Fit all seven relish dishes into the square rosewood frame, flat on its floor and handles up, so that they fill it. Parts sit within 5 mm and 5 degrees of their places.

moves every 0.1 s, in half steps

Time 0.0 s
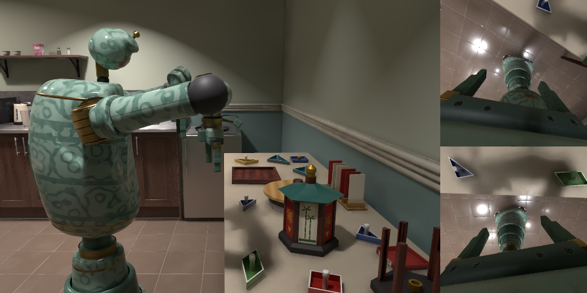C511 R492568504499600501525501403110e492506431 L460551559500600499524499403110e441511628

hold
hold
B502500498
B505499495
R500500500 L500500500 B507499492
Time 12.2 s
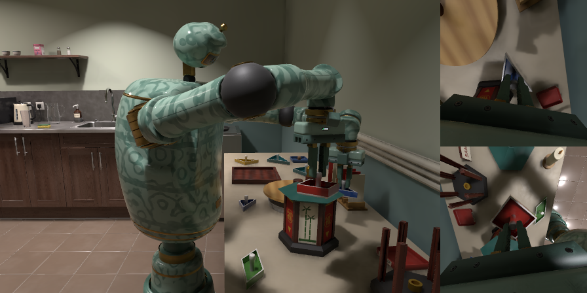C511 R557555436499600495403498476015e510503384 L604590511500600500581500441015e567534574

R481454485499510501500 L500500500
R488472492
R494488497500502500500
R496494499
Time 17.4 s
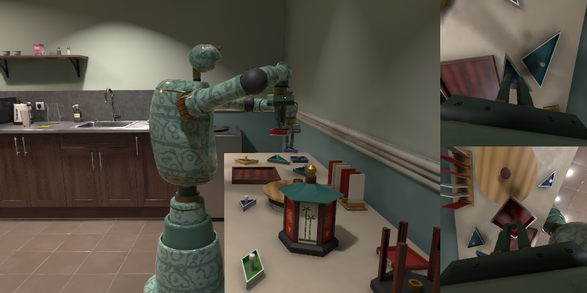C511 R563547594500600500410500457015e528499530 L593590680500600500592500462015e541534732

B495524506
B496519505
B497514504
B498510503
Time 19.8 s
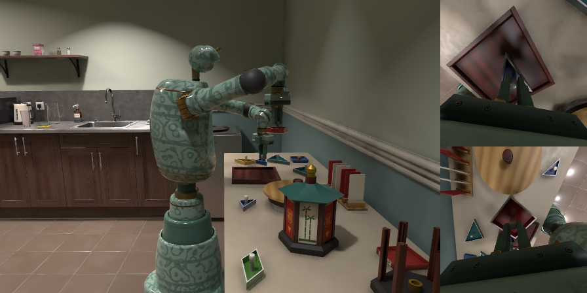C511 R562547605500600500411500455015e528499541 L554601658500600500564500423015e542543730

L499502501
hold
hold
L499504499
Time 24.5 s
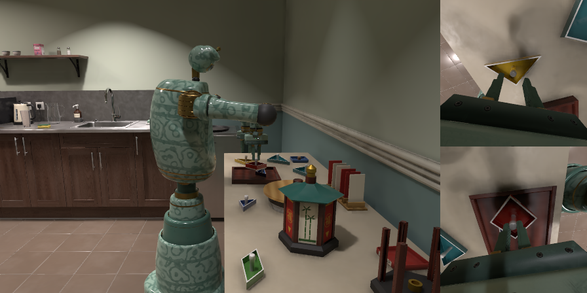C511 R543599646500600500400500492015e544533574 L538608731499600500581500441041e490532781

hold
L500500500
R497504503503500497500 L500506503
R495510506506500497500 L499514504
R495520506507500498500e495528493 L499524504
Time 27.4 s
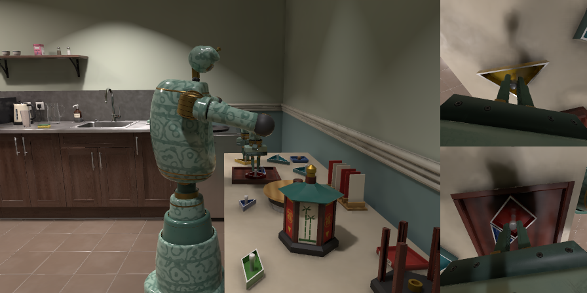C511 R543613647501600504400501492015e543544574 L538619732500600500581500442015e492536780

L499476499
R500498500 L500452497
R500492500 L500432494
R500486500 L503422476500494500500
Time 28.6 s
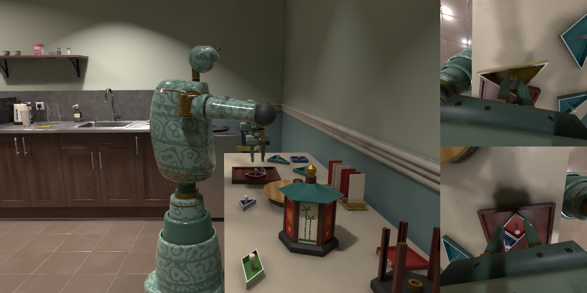C511 R544597630501600501400501493040e541531558 L543592708500600500600500504015e509536772

R505490396e454490405 L509486443500454500500
R503496413 L506490457500470500500
R502498429497502500500 L503494473499484499500
R501500455 L499496489499492499500
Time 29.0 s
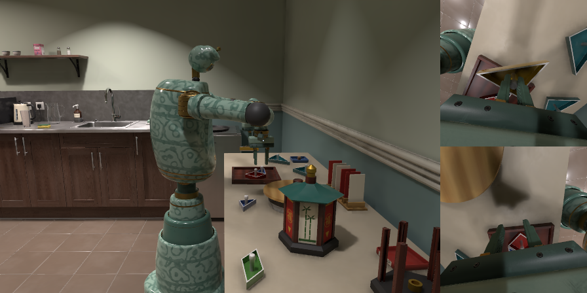C511 R546596611500600500400500494040e532529540 L544590698500600500596500528015e517538766

R502498474 L500498497
R501500487500500500500
hold
hold
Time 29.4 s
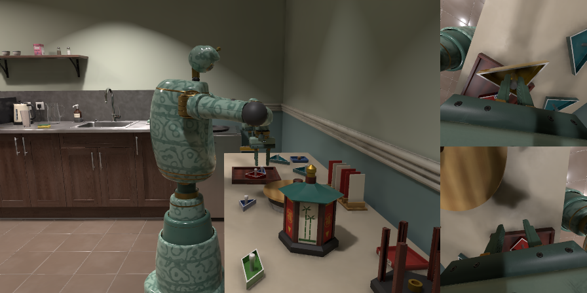C511 R546596607500600500400500494040e530528537 L544590698500600500596500529015e518539766

R499498501 L499498501
B500499499
B503494490
B508485473
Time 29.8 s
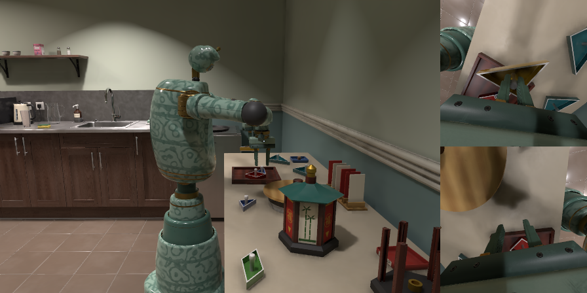C511 R546595606500600500400500495040e529528536 L545590697501600499596500528015e519539764

B512475456
B514467444
L500498494503500500500 B515465440
B515467444
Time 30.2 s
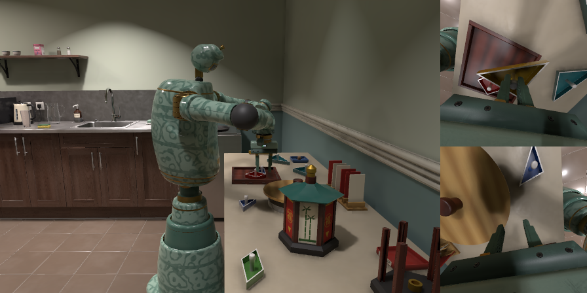C511 R544596578500600500401500511040e516528512 L557590668500600500599500513015e542538740

B512474454
B508484471
hold
hold
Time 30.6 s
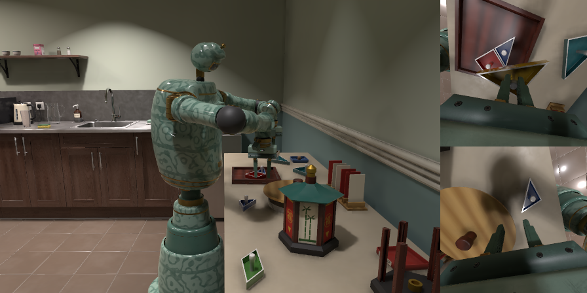C511 R541596562500600500402500520040e507528499 L562589650500600501600500504015e554538723

hold
hold
hold
hold
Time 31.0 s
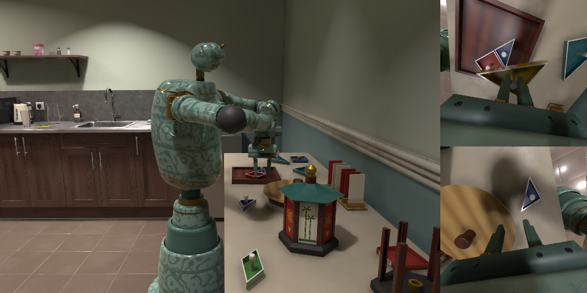C511 R541596563500600500402500520040e507528500 L562590651500600500600500504015e554538723

hold
hold
hold
R492500488 L498502490500496500500
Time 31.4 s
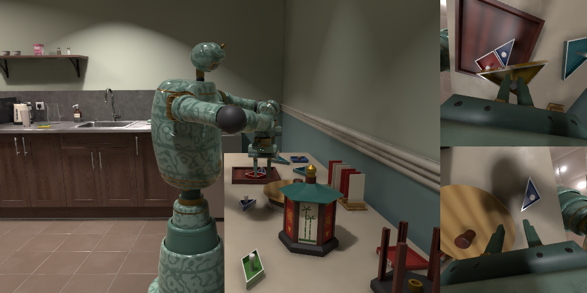C511 R541595563500600500402500520040e507528500 L562590651501600500600499504015e554538723

R486500474 L498508482500490500500
R475502447 L496516466500480500500
R464504424 L495526455500468500500
R453504403501502501500 L495534455500466500500
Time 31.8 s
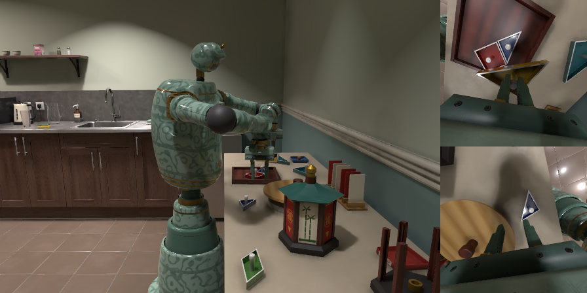C511 R536596552501600500402501520040e496527492 L562593644500600500598500519015e557543717

R451504391 L495536463499470499500
R452506386 L496530480499482499500
R456506385 L497522494500492500500
R462506382 L500512500
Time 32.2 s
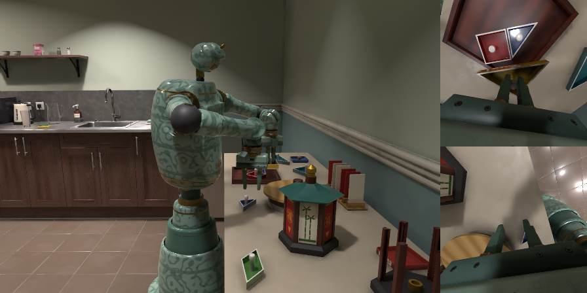C511 R527597527501600501402500521040e470526484 L561600639500600500594500534015e558548712

R464506379499502501500 L500506500
R469506377
R474504377
R480504376499502501500
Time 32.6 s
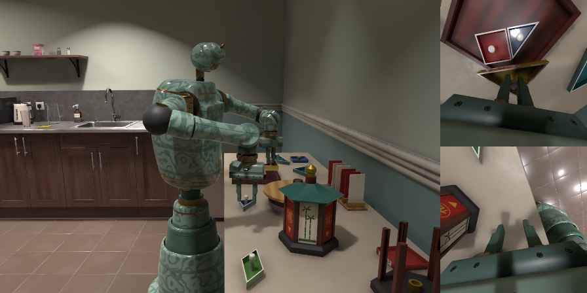C511 R520599501500600501402500522040e452526483 L561601639500600500594500534015e558549712

R483506373
R488506373500502500500
R494506373
R497506376
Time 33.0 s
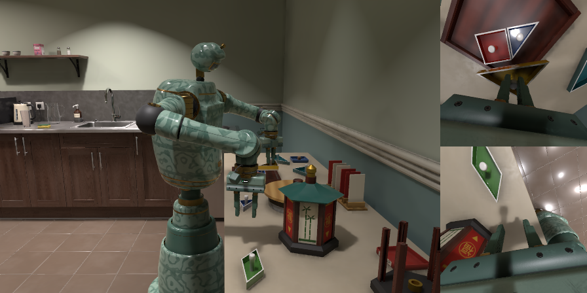C511 R518600473500600501403500523040e448526484 L561601639500600500594500534015e558549712

R501504377497502500500
R506502395
R506502416e544498496
R504502442e538496497
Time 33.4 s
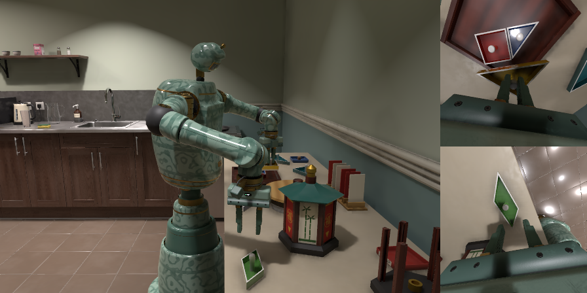C511 R518601450500600501403500524040e456526483 L561601639500600500594500534015e558549712

R505498464
R503498484
hold
R500500500
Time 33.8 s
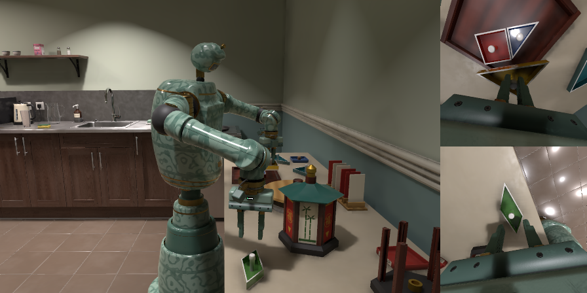C511 R519601445500600500403500524040e460526483 L561601639500600500594500534015e558549712

hold
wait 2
L500504500499500501500
L503510500
L503520500497500500500
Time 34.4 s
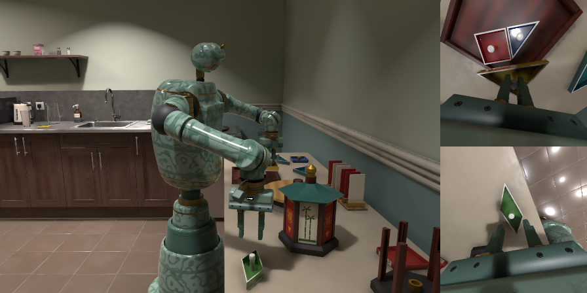C511 R519601445500600500403500524040e460526483 L562603639499600500594501534015e558549712

L501530499
L500534500
L499534501
L497530503
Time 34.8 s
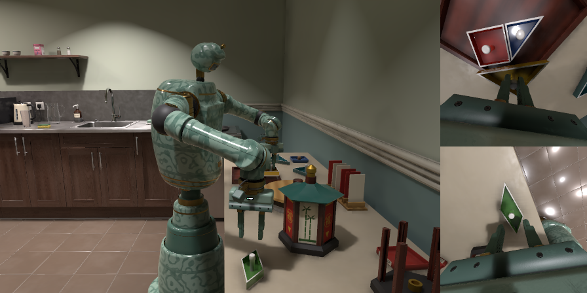C511 R519601445500600500403500524040e460526483 L562610639499600499594501534015e556553712

L496522502
L496518502
L499516501
L500512500
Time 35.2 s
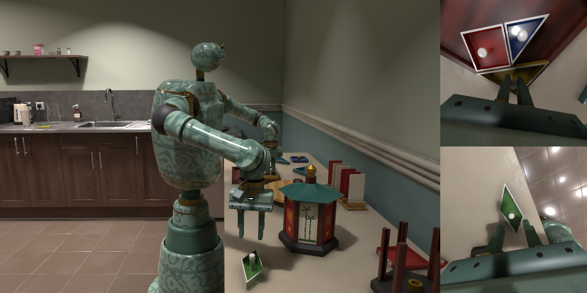C511 R519601445500600500403500524040e460526483 L561615639500600499594501534015e555555713

L500508500
hold
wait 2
L499502501
hold
